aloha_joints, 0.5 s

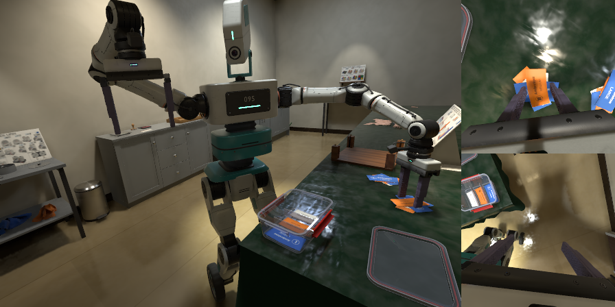R joints -3 119 27 100 -56 105 -157, 347 -412 378, 0 0 -100, 0 -100 0, 128. L joints 91 47 -117 60 105 -68 -103, 552 432 20, 0 0 -100, -93 37 0, 63. Torso joints 327. Base. Camera 970 -407 464, -89 33 -30, 37 93 -8
[1.593, 0.827, -2.047, 1.044, 1.827, -1.188, -1.790, 0.49, -0.051, 2.077, 0.471, 1.751, -0.979, 1.831, -2.744, 1.00, 0.327, 0.000, 0.000, 0.000]

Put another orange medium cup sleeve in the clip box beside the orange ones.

[1.575, 0.821, -2.042, 1.031, 1.826, -1.175, -1.799, 0.44, -0.056, 2.081, 0.472, 1.749, -0.977, 1.830, -2.745, 1.00, 0.327, 0.000, 0.000, 0.000]
